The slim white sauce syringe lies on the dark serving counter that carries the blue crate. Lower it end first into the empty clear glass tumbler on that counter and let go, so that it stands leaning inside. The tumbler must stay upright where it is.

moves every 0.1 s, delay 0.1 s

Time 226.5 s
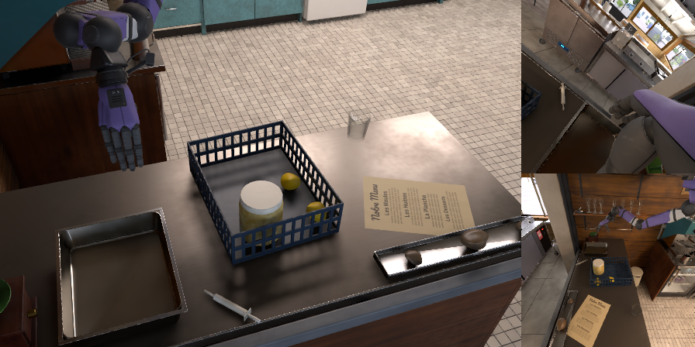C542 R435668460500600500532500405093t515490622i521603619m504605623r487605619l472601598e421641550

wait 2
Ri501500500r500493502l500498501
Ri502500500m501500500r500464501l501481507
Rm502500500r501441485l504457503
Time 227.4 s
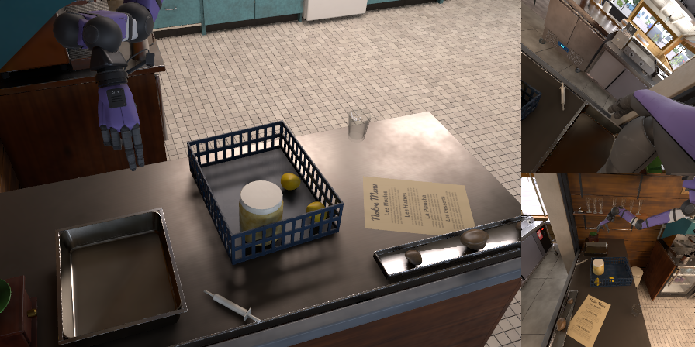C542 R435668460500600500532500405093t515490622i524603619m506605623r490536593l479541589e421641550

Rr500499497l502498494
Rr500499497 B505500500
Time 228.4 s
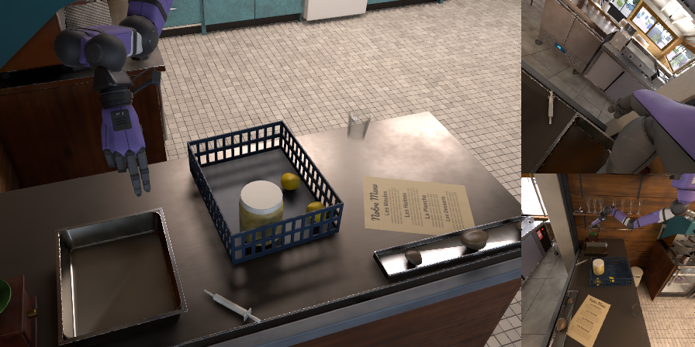C542 R441668441500600499532500405093t515490622i524603619m506605623r491532579l482532570e427641532

hold
hold
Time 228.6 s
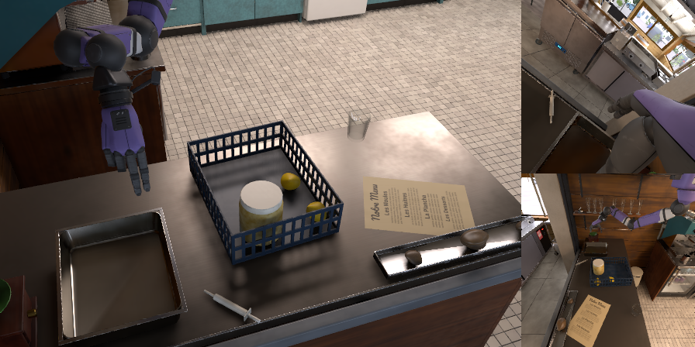C542 R441668442500600500532500405093t515490622i524603619m506605623r491532579l482532570e427641532

hold
R507498494500501498500t500502500i500499500m500498500
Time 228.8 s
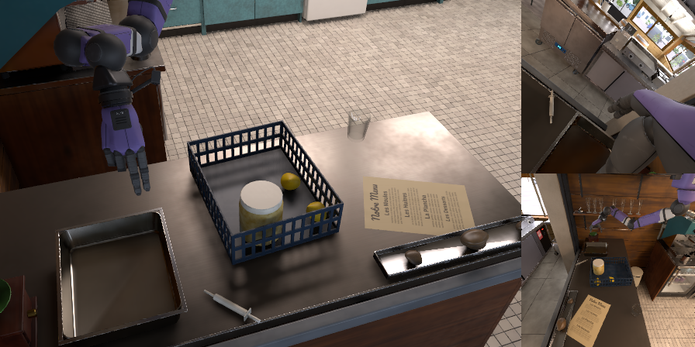C542 R441668442500600500532500405093t515490622i524603619m506605623r491532579l482532570e427641532

R516496486499503496500t500510500i500491503m500490500
R525494478498505494500t500512500i500490503m500488500
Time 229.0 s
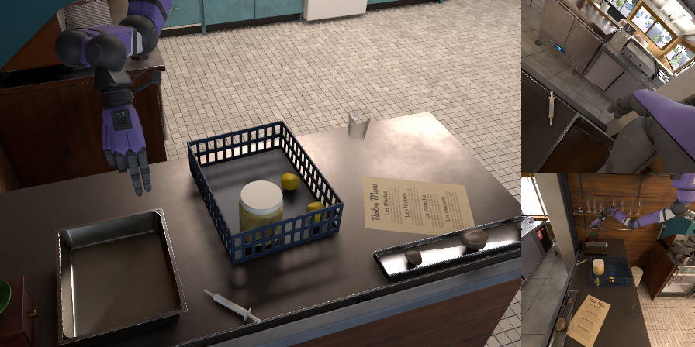C542 R443667441502600500531499405093t515491622i524603619m506604623r491532579l482532570e428641532

R530495474498506493500t500511500m500488500
R532494470498507492500t500511500i500491502m500488500
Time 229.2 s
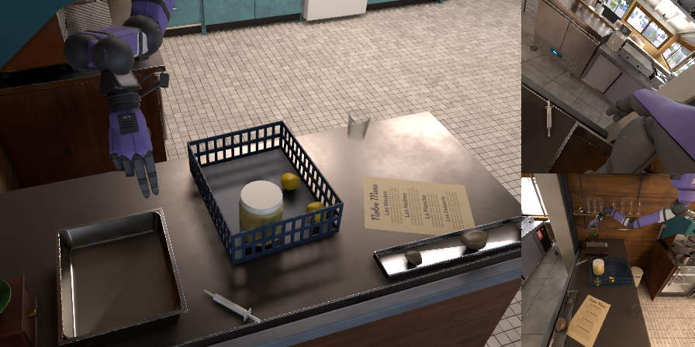C542 R448666436506600498527497404080t515500622i524595622m506595623r491532579l482532570e430640531

R533494469497508492500t500512500i500488501m500488500
R532496470497509493500t500510500i500488501m500488500
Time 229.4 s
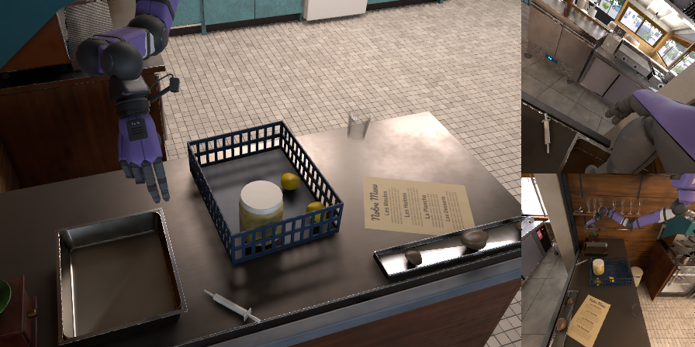C542 R455665429512599497522495403069t515505622i524591623m506589623r491532579l482532570e434639529

R530499473498510493500t500507500i500488500m500488500
R527500475498510494500t500505500i500490500m500495500
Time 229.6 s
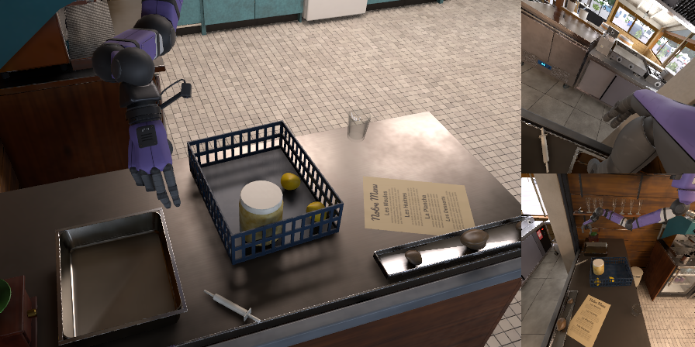C542 R462664424517598495515492401055t515512622i524582623m506581623r491532579l482532570e439638528

R524502477498511496500t500505500i500498500m500495500
R523504480499511497500t500506500i500496500
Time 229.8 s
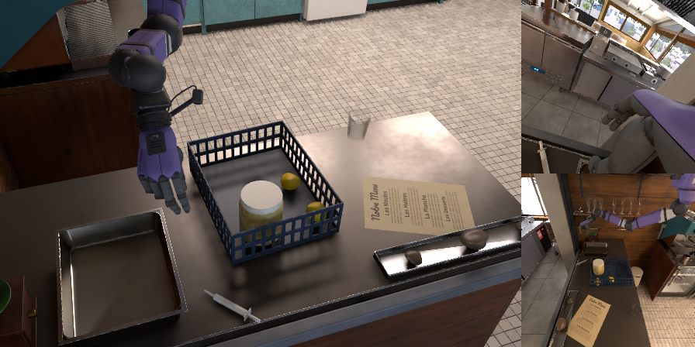C542 R467665418521598493508491401046t515515622i524576623m506577623r491532579l482532570e443637527

R521506483500511497500t500498500i500496500
R517508486500512498500t501508498i499491499m500492498r500499497l501500498
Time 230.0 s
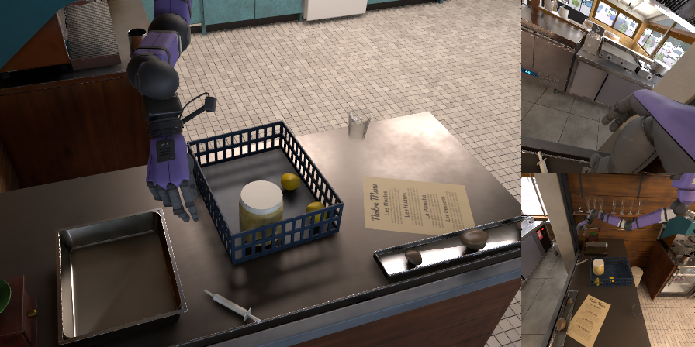C542 R472666415522597492500491400042t515518622i524576623m506575623r491532579l482532570e448637526

R516510490500512500500t500502500i500499500m500499500r500500499l500501500
R515512495501512501500t500504500i500502500
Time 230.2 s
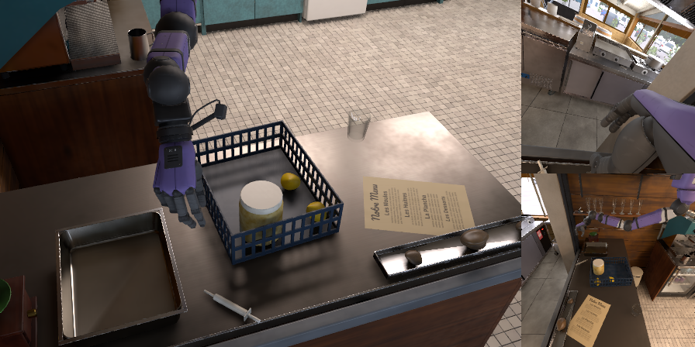C542 R476667412523597490491492401036t516520622i524570623m506571622r491531578l482532569e453635526

R513513498502512501500
R511515502502513502500l500500501
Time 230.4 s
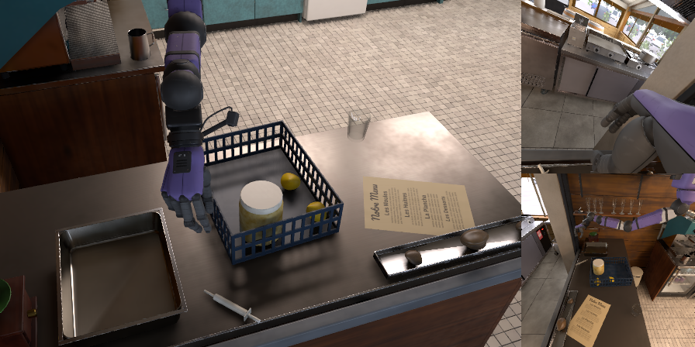C542 R479670411522597490483493402037t515521622i524573623m506573623r491532578l482533570e458635526

R509516506503513503500
R508516510503511504500
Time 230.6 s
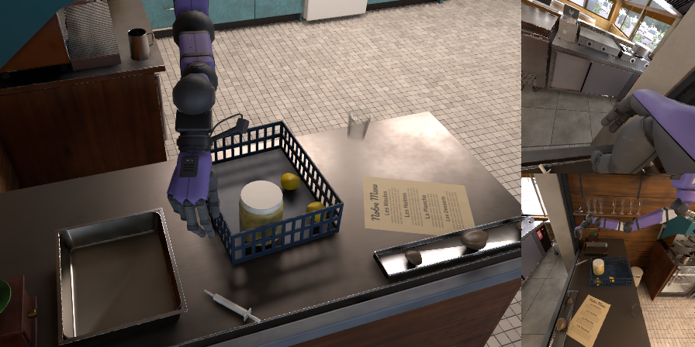C542 R481673411520597489475495403037t515521622i524574623m506573623r491532578l482533570e463635526

R506514511503510504500
R505512511503508504500
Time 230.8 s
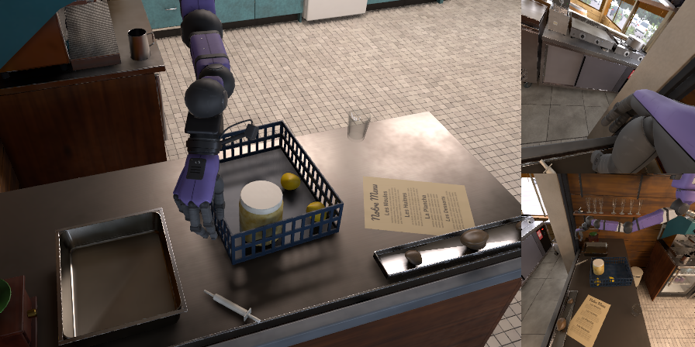C542 R482676414517598490468496405037t515521622i524574623m506574623r491532578l482532570e467634527

R504509510503507504500
R502506507502505503500
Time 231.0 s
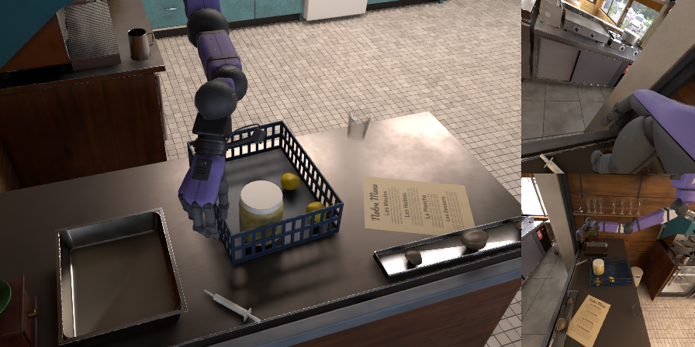C542 R483678416515599491462497407037t515521622i524574623m506574623r491532578l482532570e471634528

R502504506501503502500
hold
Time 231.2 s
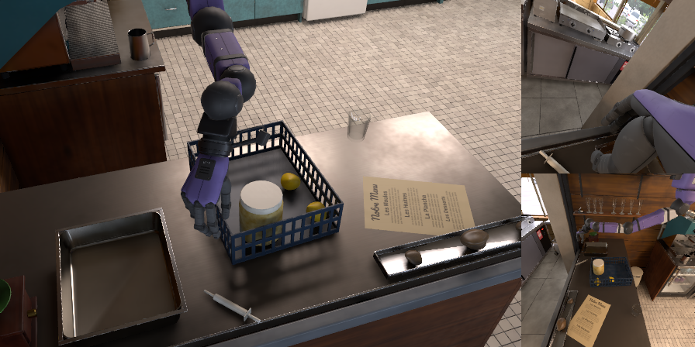C542 R483680417513599492460498409037t515521622i524574623m506574623r491532578l482532570e473633528

hold
hold
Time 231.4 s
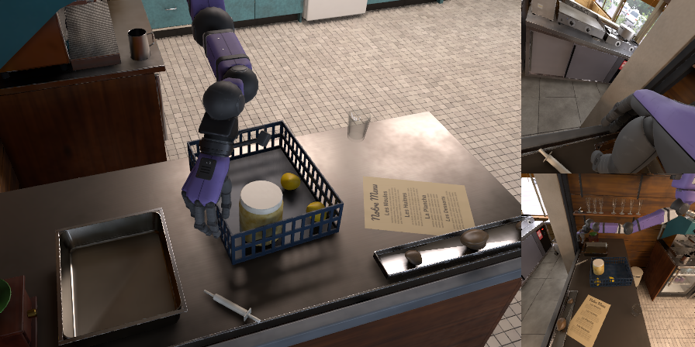C542 R483680418512599492459498409037t515521622i524574623m506574623r491532578l482532570e474633528

hold
R500503500
R500508500e500507499
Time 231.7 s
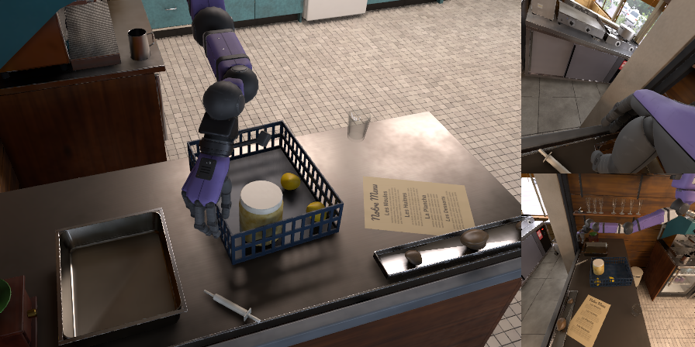C542 R483680418512599492459498409037t515521622i524574623m506574623r491532578l482532570e474633528

R500514500e500514499
R500519500e500520499
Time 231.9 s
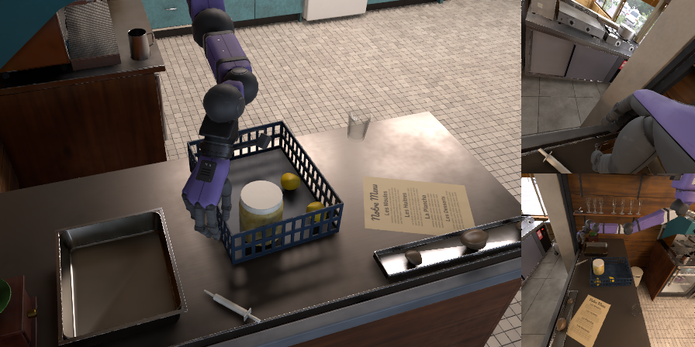C542 R483682418512599492459498409037t515521622i524574623m506574623r491532578l482532570e474634528

R500523500e500521500
R500525500e499521500
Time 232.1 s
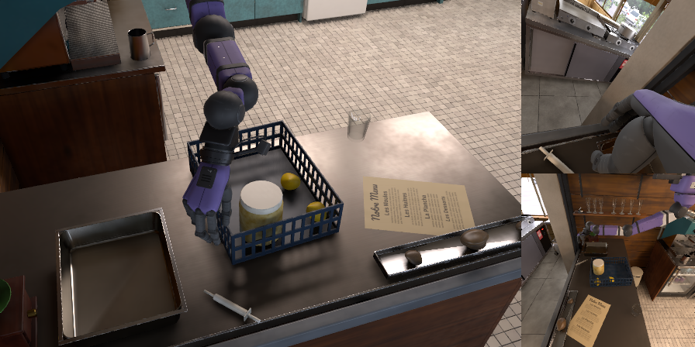C542 R483686418512599492459498409037t515521622i524574623m506574623r491532578l482532570e474638528

R500523500e499520500
R500521500e500520500
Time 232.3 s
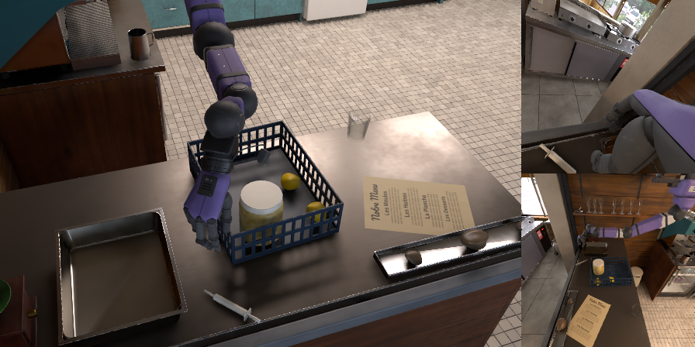C542 R483692418512599492459498409037t515521622i524574623m506574623r491532578l482532570e474642528

R500519500e500519500
R500519500e500519500
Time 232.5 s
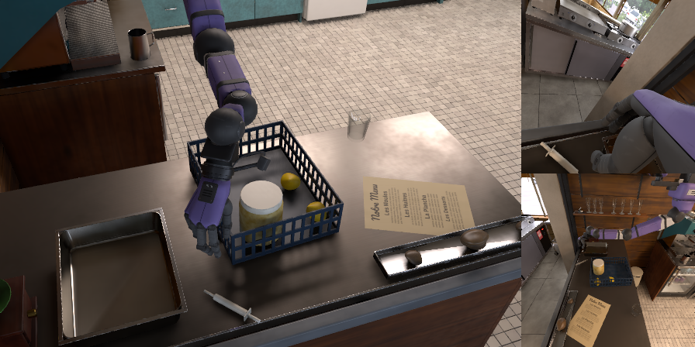C542 R483696418512599492459498409037t515521622i524574623m506574623r491532578l482532570e474646528

R500518500e500519499
R500519500e500519500
